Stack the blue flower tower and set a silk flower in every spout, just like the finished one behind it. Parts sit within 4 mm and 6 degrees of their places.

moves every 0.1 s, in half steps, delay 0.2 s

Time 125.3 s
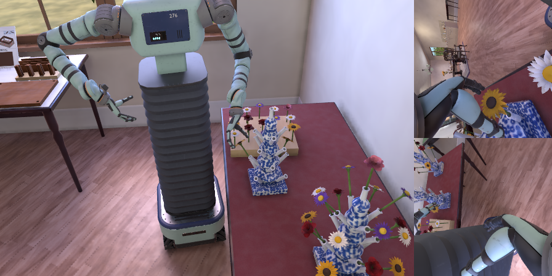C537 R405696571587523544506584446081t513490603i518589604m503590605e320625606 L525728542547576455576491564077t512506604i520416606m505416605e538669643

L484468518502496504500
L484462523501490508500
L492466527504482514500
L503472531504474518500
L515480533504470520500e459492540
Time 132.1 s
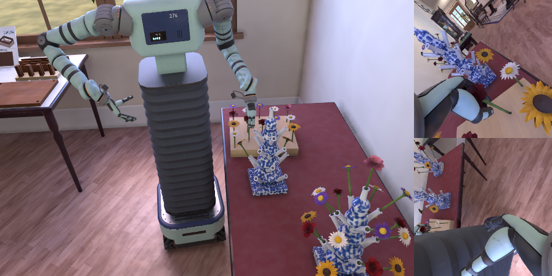C537 R405696572587523544506584446081t513490603i518589604m503590605e320625606 L541730579500600500487499599006t513473604i520452605m505456604e518661666

L537402464505486522500
L547406453505484522500
L554416445505484522500
L560426438505484522500e593502439
L568440431505484522500e593498428
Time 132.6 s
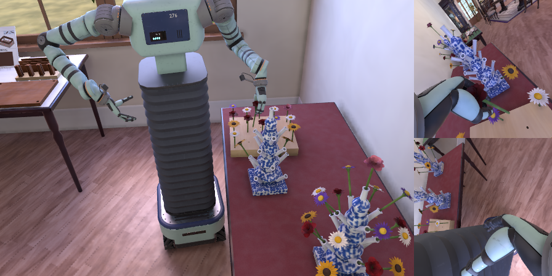C537 R405696572587523544506584446081t513490603i518589604m503590605e320625606 L551705569481598503474492596006t513473604i520452605m505457604e536660660

L572454424505484522500e590492421
L576470420505484522500e577490413
L578484419505484522500e562492409
L577500418504484520500
L575514418504484520500
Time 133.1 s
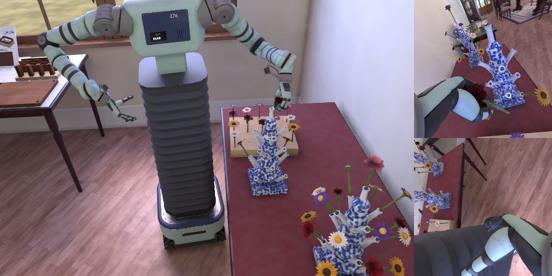C537 R405696571587523544505584446081t513490603i518589604m503590605e320625606 L571694549459591503463480591006t513473604i520452605m505457604e559658638

L574524419504484520500
L572532420504484518500
L566540418504484518500
L555544421504484518500t499497500
L520544447503488512500
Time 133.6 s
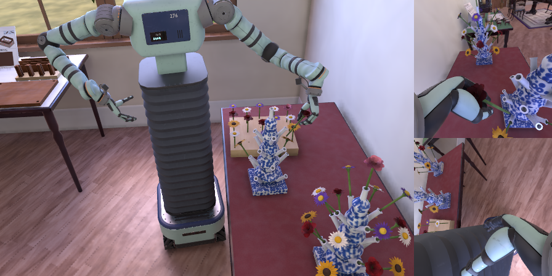C537 R405696571587523544505584446081t513490603i518589604m503590605e320625606 L590699529442582500457469585006t513473604i520452605m505457604e567656615

L489542474502492504500
L484526494
L490510502
hold
Lt501496499
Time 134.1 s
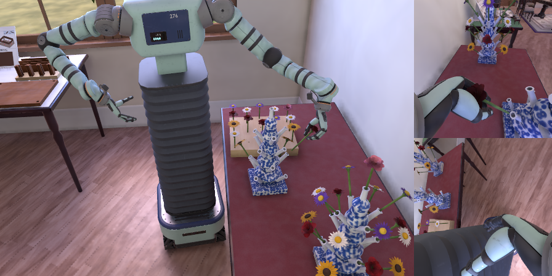C537 R405696571587523544505584446081t513490603i518589604m503590605e320625606 L593709519436576497453464581006t511473604i520452605m505457604e566655596

hold
hold
hold
L498498501
L497498503
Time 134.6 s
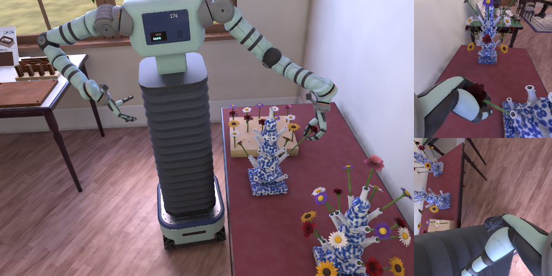C537 R405696571587523544505584446081t513490603i518589604m503590605e320625606 L593709519436577497453464581005t511472604i520452605m505457604e566655597

hold
hold
L498496501
hold
hold
L498502501501500502500
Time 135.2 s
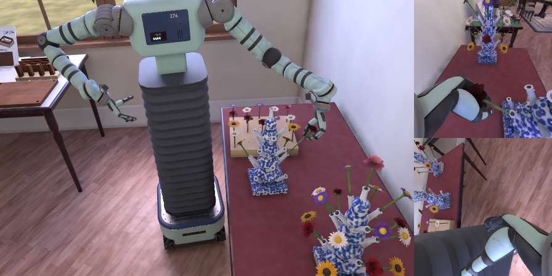C537 R405696571587523544505584446081t513490603i518589604m503590605e320625606 L592709520436577497453464581005t511472604i520452605m505457604e566656597

L494506501499498503500
L488510499
L484516498498498501500
L478522499
L474526501
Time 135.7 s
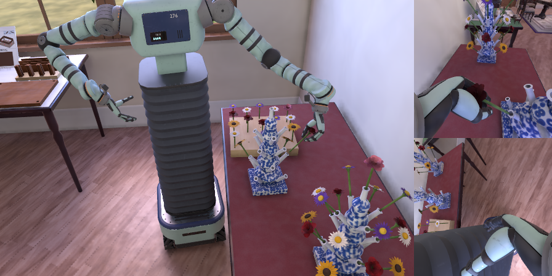C537 R405696571587523544505584446081t513490603i518589604m503590605e320625606 L590712519435576495452464580005t511472604i520452605m505457604e564657597

L476528500
L478524499
L483516501
L489508500
L496502500t502497500i500503499
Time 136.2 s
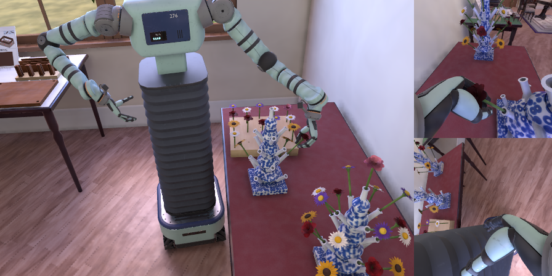C537 R405696571587523544505584446081t513490603i518589604m503590605e320625606 L584719519435576495452464580005t511472604i520452605m505457604e560661598

L498500501
hold
hold
hold
hold
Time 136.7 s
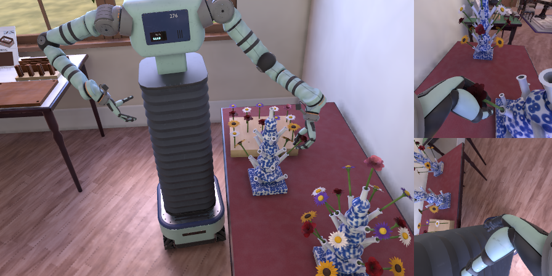C537 R405696571587523544505584446081t513490603i518589604m503590605e320625606 L583720519435576495452464580006t512473604i520453605m505457604e560661598

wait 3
Lt500498500i500501500
Lt500499500i500501500
L500496500t500501500i500499500m500499500
Lt500502500i500499500m500498500
Lt500502500i500498500m500497500
L500498500t500502500i500497500m500496500
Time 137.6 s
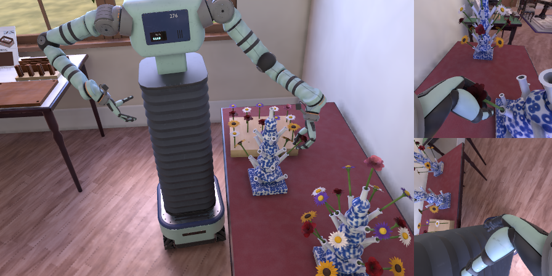C537 R405696571587523544505584446081t513490603i518589604m503590605e320625606 L583720519435576495452464580009t512475604i520451605m505456604e560661598

Lt501508500i500490500m500487501
Lt501516499i501485499m500482501
Lt501519500i499481500m500483501
Lt500519500i499481500m500479500
Lt500512500m500484500
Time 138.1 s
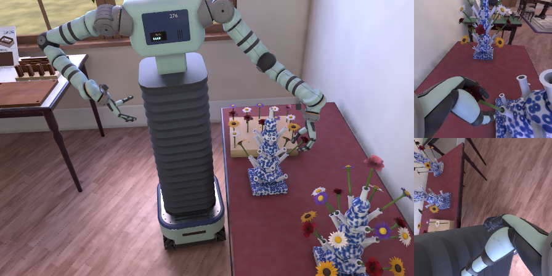C537 R405696571587523544505584446081t513490603i518589604m503590605e320625606 L583720519435576495452464580038t513488604i521436605m505439605e560661598

Lt500505500
Li500497500
hold
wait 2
L509486500
L520474500
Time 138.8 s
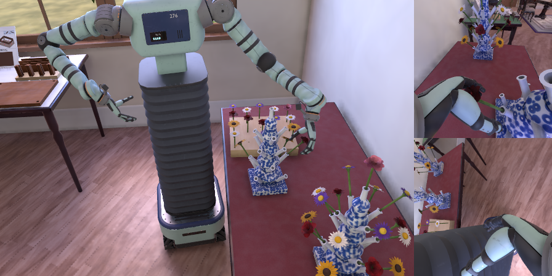C537 R405696571587523544505584446081t513490603i518589604m503590605e320625606 L583720519435576495452464580064t513499604i520423605m505423605e560661598

L529464500
L534458502
L538450503
L540448502
L542446501
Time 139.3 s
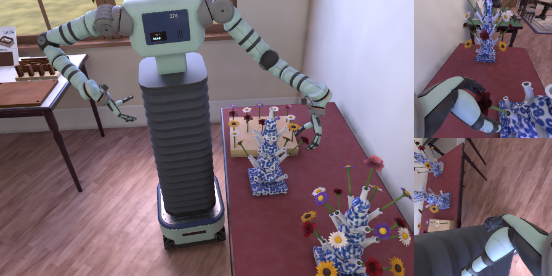C537 R405696571587523544505584446081t513490603i518589604m503590605e320625606 L590712519435576495452464580064t513499605i520423605m505423605e565656597

L541446504500502500500
L532446518498508495500
L516448537496514491500e513496538
L485466564492522486500
L455488586490528483500
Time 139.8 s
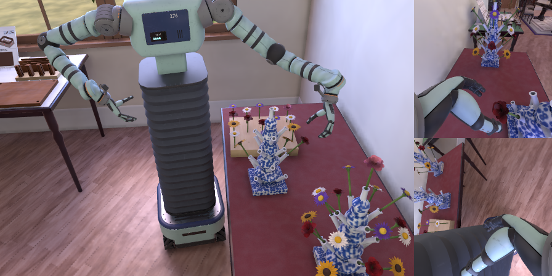C537 R405696571587523544505584446081t513490603i518589604m503590605e320625606 L600699521436577496454466582064t513499605i520423605m505423605e570650597

L437502594490530483500
L431510592490530483500
L432514587490532483500e459526599
L431516585491532484500e451524592
L429518586493530484500e444518591
